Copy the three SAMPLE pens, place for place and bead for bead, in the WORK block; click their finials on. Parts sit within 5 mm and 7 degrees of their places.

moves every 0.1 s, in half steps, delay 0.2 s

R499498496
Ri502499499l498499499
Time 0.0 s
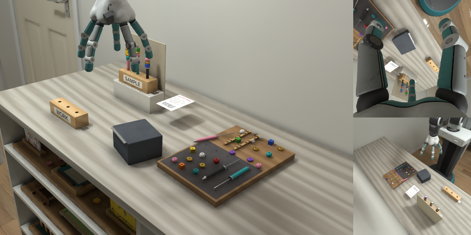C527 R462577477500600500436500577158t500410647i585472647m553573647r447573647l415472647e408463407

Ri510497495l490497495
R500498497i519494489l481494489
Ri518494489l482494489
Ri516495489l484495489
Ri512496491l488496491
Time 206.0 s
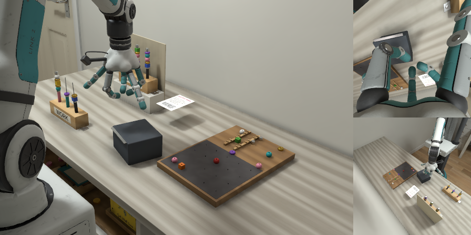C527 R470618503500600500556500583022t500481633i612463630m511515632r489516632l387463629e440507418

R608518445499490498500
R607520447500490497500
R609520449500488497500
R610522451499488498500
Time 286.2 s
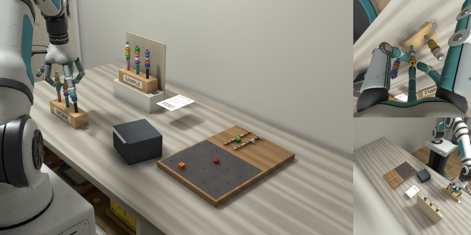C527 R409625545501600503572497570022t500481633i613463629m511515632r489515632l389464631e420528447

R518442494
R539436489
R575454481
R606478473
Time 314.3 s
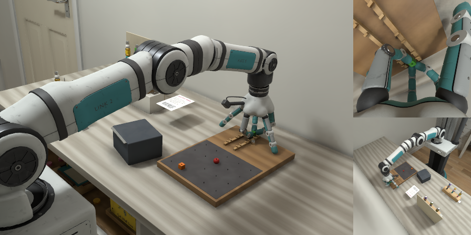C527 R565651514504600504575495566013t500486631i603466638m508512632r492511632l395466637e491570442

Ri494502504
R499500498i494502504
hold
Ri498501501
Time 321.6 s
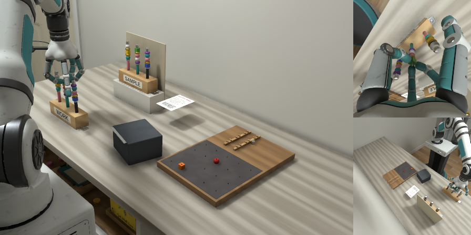C527 R410622545502600502580497560019t500482632i589471645m510514632r489513632l402468642e420528447

Ri515495490r500501500l492497494
Ri512496491r500501500
Ri509497492l490497492
Ri507498494l493498494
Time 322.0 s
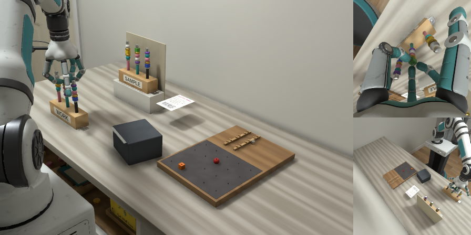C527 R410622545502600502580497560021t500481632i604466637m511515632r489515633l397466637e420528447

Rl494498494
R500494497i502499498
R499478496l496499496
R503460493i501499499l498499498
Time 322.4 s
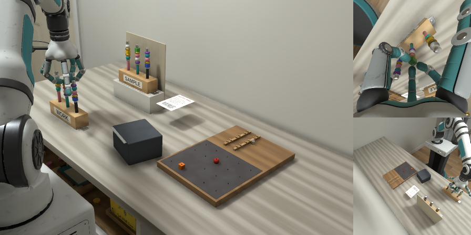C527 R410622545502600502580498560022t500481632i612464630m511515632r489515633l391464633e420527447

R526448489500498500500
R558450481499494498500l497499498
R591468472500490500500l496499496
R614488463500488500500
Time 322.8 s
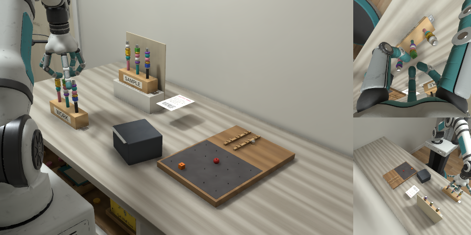C527 R416613543502600502578497562022t500481632i613463629m511515632r489515633l391464632e423523443

R622498461500488500500
R621504462499486498500
R621508462499486498500
R622510464500486500500
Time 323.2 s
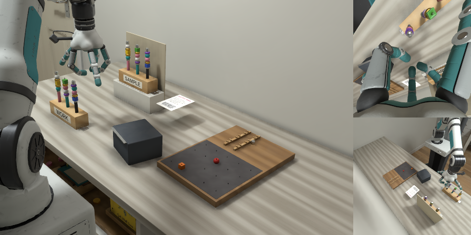C527 R439612536501600502573497568022t500481632i613463629m511515632r489515633l387463629e433518437

R622512464500486500500
R621516462499488498500
R621516462499488498500
R621518462497486500500
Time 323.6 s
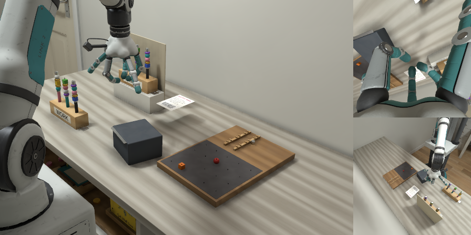C527 R469615527501600502564498577022t500481632i613463629m511515632r489515633l387463629e443517434

R619520464499486498500
R619522464500488500500
R619524464500488500500
R619526464499488498500
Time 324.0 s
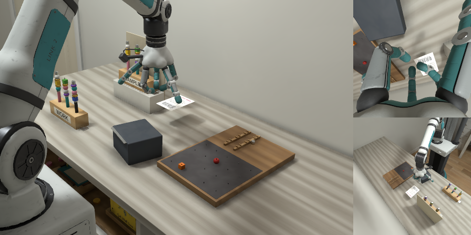C527 R493620520501600501556499583022t500481632i613463629m511515632r489515633l387463629e454520433

R618528465499486498500
R618530465500486500500
R616532463502488499500
R616534463502488499500
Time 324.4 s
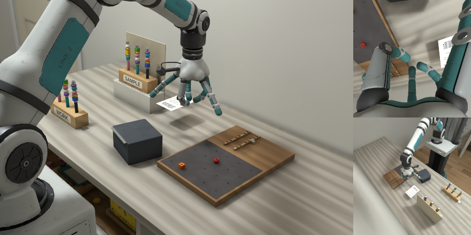C527 R523627512500600500547500589022t500481632i613463629m511515632r489515633l387463629e467527434

R616536463499486498500
R613540465499486498500
R603542468500490500500
R591538472502492499500
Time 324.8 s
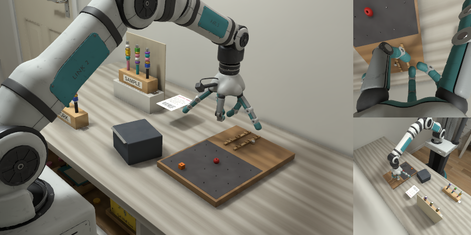C527 R545634505500600500538500592022t500481632i613463629m511515632r489515633l387463629e481539435

R568530478500494497500
R544520486500496497500
R519508492
R505500496
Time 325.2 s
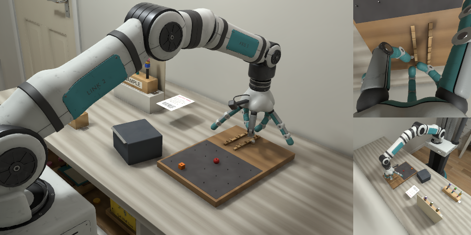C527 R563643499500600500533500594022t500481632i613463629m511515632r489515633l387463629e490552435

R499498498500500500500
hold
hold
hold
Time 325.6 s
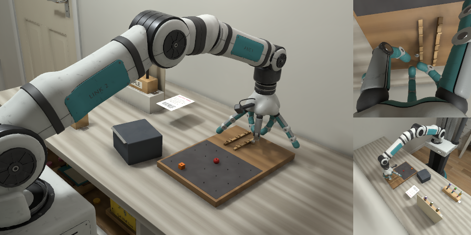C527 R565643499500600500532500595022t500481632i613463629m511515632r489515633l387463629e490553435

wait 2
R497496500
hold
R499498498
hold
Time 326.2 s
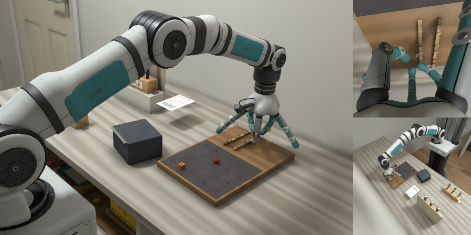C527 R564643499500600500532500595022t500481632i613463629m511515632r489515633l387463629e490552435

hold
R498504501t500503500m498497500r502497500
R495508504t500504500m497496500r503496500
R494512505t500504500r503496500
R494512505t500504500m497496500r503496500
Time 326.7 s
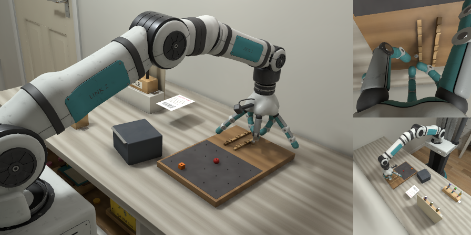C527 R564645500500600500532500595015t500484632i613463629m509512632r491513633l387463629e490553435

R495512504t500504500m498497500r503496500
R497514502t500501499m499499499r501498499l501500501
R497516502t500506496i497501503m496495496r504495496l504501504
R497514500t500502501i500501500m499499500r501499500l500500501
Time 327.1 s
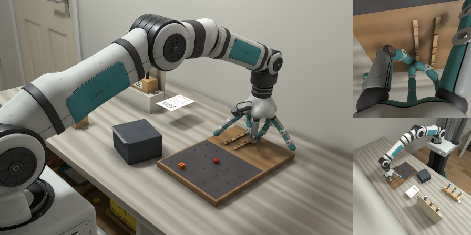C527 R563648501500600500532500595008t500488632i613463629m507510633r493509633l387463629e490555436

R499508498t500503499i498501502m498498498r503497498l501501501
R499502496t500504497i495502504m496496497r505495496l503501503
R506502491t500502499i494502505m497497498r504497497l507502506
R510502483t500500501i494502505m498499500r502499499l506502505
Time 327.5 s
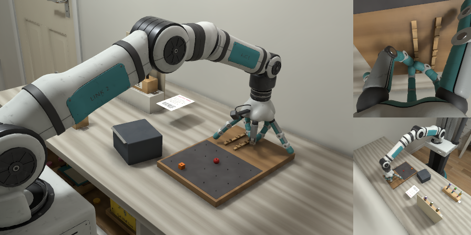C527 R563650501500600500532500595003t500492630i610464631m507507631r494507632l391465632e490556437

R513500481t500499501i494502505m498500500r502500499
R512500482i494502504l504501503
R506502488t500499501i494502504m498500500r502500499
R501500494t500499502i493502504
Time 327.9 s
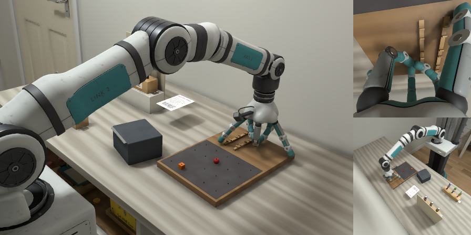C527 R565650499500600500532500595001t500492629i603467637m507506630r494506631l396466637e492556435

R499492496i495501504m498501501r501501500
R500484497i495501503l499500499
R500480497t500498502i509496493m500502501r500502501l490497491
R500482497i513495490m500502501
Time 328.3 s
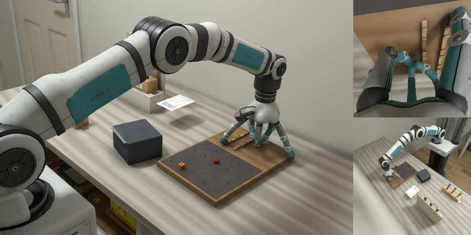C527 R566648498499600500532500595002t500492631i600468639m506507631r493507632l398467638e491555435

R499488498l491497492
hold
hold
R498486497500506500500t500499500m500501500r501501500
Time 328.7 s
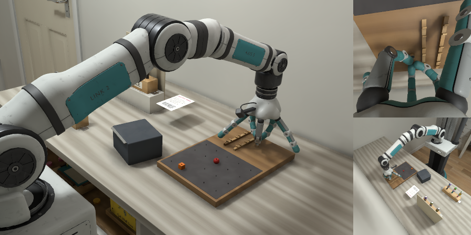C527 R566646498500600500532500595005t500490632i612463630m507508632r493508633l388464629e491554435

R499476496500516500500t500495500m502504500r499504500
R497478492500532500500t500492500m504506500r496507500
R497490490500550500500t500492500m504506500
R497496490500560500500
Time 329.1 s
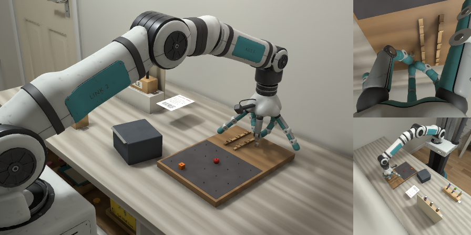C527 R565643498500600500545500589012t500486632i613463629m509511632r492511633l387463629e491552434

R496496488500564500500
R496496488500560500500
R496496491500552500500
R497498492500538500500
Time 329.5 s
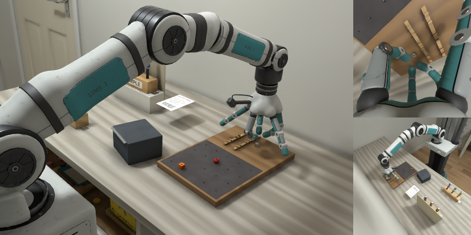C527 R565642495500600500580500560022t500481632i613463629m511515633r489515633l387463629e490549433

R498498494500526500500
hold
R500498497502504499500
hold
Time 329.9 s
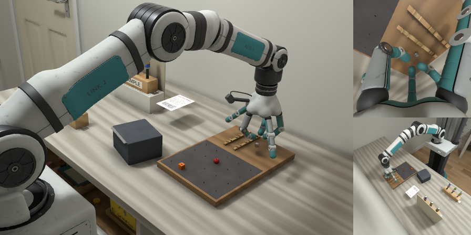C527 R564642495500600500591500541022t500481632i613463629m511515633r489515633l387463629e490548432

R498498497500500500500
hold
hold
R499508506
R501520512
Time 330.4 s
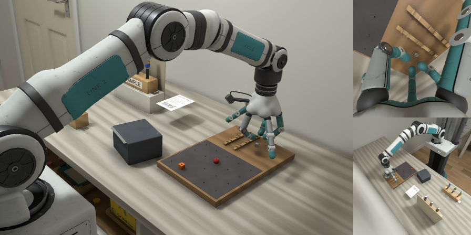C527 R564642495500600500591500541022t500481632i613463629m511515633r489515633l387463629e490548432

R501528512
R499526506
R498522501
R499518498
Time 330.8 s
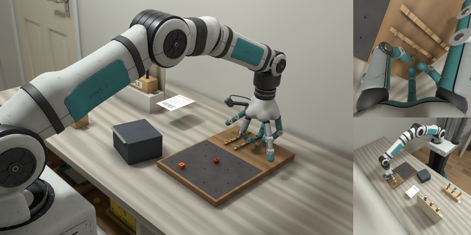C527 R565648497500600500591500541022t500481632i613463629m511515633r489515633l387463629e491553434

hold
R499502498
hold
hold
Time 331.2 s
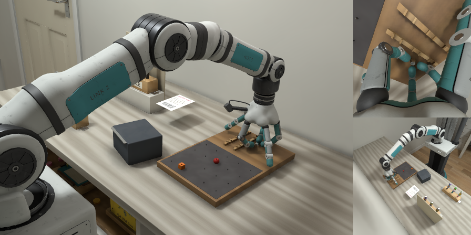C527 R565651497500600500591500541022t500481632i613463629m511515633r489515633l387463629e491554435

Rt500503500m498497500r502497500
Rt500505500m497496500r503496500
Rm497496500r503496500
Rt500505501m497496500r503496500
Rt500505501m497496500r503496500
Rt500505500m497496500r503496500
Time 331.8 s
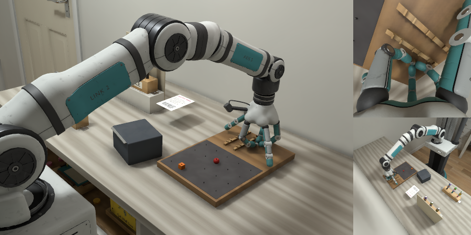C527 R565651497500600500591500541012t500486633i613463629m509511633r492511633l387463629e491554435

Rt500501499m498498499
Rt500505496i499501501m497496496r503496496l502501502
Rt500510491i496502504m494493492r506492491l505502504
Rt500514488i494502505m492490490r508490489l506502505
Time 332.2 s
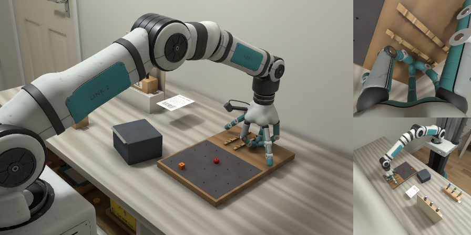C527 R565650497500600500591500541007t500488633i612463629m507509633r493509634l388463629e491554435

R500488497i494502505l506502505
R500470497i494502505r507490490l506502505
R484450499500498500500i494502505l506502505
R457436502500496500500i494502505l506502504
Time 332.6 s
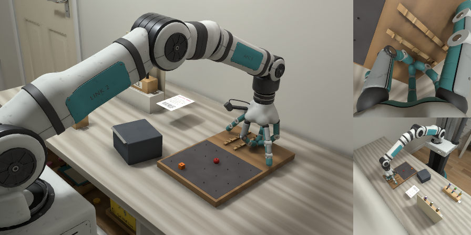C527 R565648497500600500591500541007t500489633i606466635m507509633r494509633l394466635e491553434

R427430508500496500500i494502504l506502504
R402432511500494500500i497501502l507502504
R389440513500492500500l507502504
R383448515498494501500i497501502l507502504
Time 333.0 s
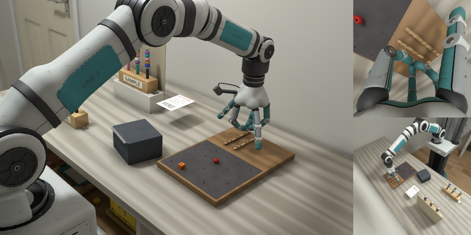C527 R547632500501600500589499545007t500489633i599468640m507509633r494509633l403468641e481536432

R380454518500494503500l506502503
R379458520500492503500l505502503
R380460522501492502500
R380464525500492500500
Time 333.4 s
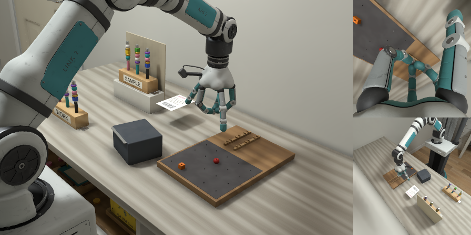C527 R523624504500600500587500549007t500489633i597469642m507509633r494509633l409470644e465522429

R378466526498492501500
R378468526500492503500
R379472528500492503500
R379474530501492502500
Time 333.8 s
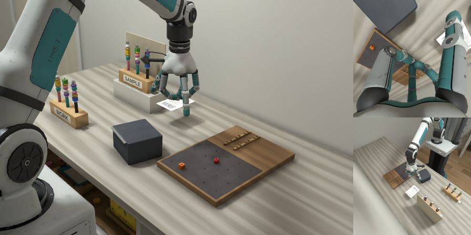C527 R493616511501600500584500555007t500489633i596469642m508509633r494509633l411471645e452514427

R380478535501492502500
R380480535498492501500
R379482538498492501500
R379486538501492502500
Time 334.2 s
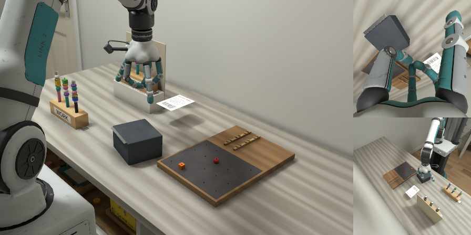C527 R470612518501600500581500559007t500489633i596469642m508509633r494509633l411471645e442512427

R380490539501492502500
R380492542501492502500
R381496546501492502500
R383502547501492502500
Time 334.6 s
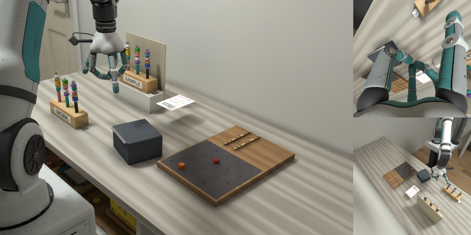C527 R439610529501600500576500565007t500489633i596469642m508509633r494509633l411471645e433514432

R389510545501492502500
R397516542501494502500
R419516534501494502500
R443514524
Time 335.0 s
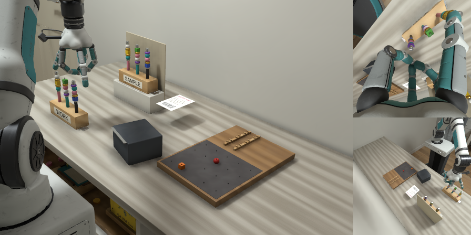C527 R418612539500600500573500568007t500489633i596469642m508509633r494509633l411471645e424521441

R468508511501498502500
R488502501
hold
R500496497
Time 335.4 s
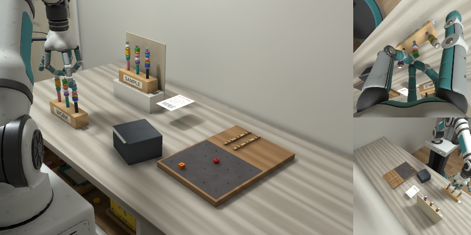C527 R410614543500600500572500570007t500489633i596469642m508509633r494509633l411471645e421525445

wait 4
R502498496
hold
hold
Rm491491490r506489490
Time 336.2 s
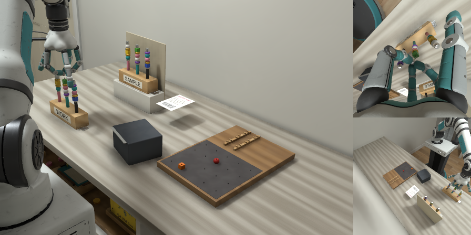C527 R410614543500600500572500570007t500489633i596469642m508509633r494509633l411471645e421525444

R499498498
R498500501
R498504504
R498506504
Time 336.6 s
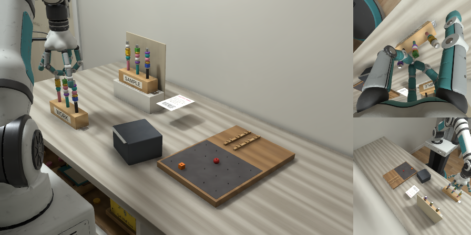C527 R410615543500600500572500570007t500489633i596469642m507509633r494509633l411471645e421525445

R498506504
R500506503
R498506501
R500508500
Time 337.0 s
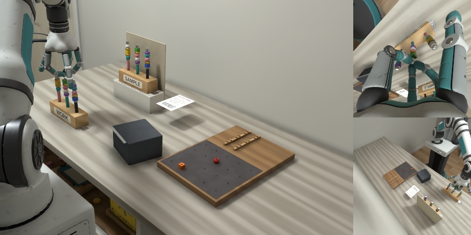C527 R409617545500600500572500570007t500489633i596469642m507509633r494509633l411471645e421527446

R500508500
R499508498
R500508497
R499510496
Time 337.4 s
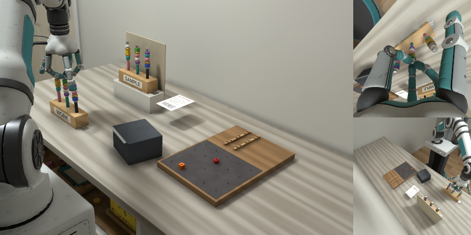C527 R409619545500600500572500570007t500489633i596469642m507509633r494509633l411471645e421528447

R499512496
R500498497500500500500
hold
hold
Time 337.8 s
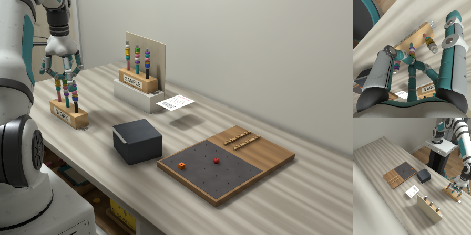C527 R409619545500600500572500570007t500489633i596469642m507509633r494509633l411471645e421528447

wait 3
Rt501512490m492491491r505489491
Rt500506495m496496496r503495496
Rt500499500m500499500r501500500
Rm500501500r500501500
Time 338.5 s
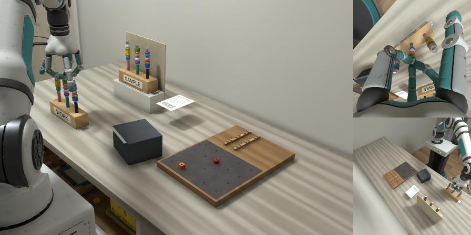C527 R409619545500600500572500570007t500489633i596469642m508509633r494509633l411471645e421528447

Rt500499500m501501500r499501500
Rt500499500m501502500r499501500
Rt500498500m501502500r499502500
Rt500494500i502499499m503505500r496505500l497499499
Rt500493500i509497494m503505500r496506500l487496493
Rt500496500m502504500r497504500l486495491
